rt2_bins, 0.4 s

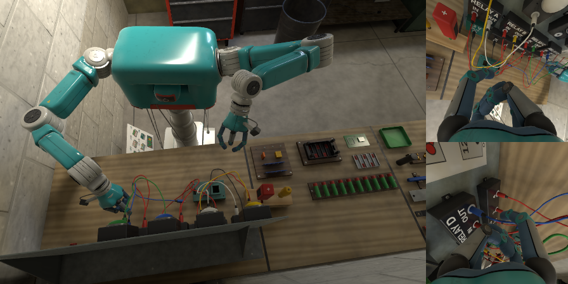R 611 -114 1047, 42 34 -84, -82 53 -20, 0, tips 0 22 80, 16 0 123, 0 -7 98, -16 0 123. L 424 249 1194, 58 -17 -80, 76 -24 60, 0, tips 0 -22 80, 15 0 123, 0 7 98, -15 0 123. Base. Camera 712 187 1860, -42 1 -91, 0 100 1

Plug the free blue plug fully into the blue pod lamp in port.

0 128 129 126 127 138 111 255 128 128 128 128 128 128 128 128 128 128 128 128 128 128 128 128 128 128 255 128 128 128 128 128 128 128 128 128 128 128 128 128 128 128
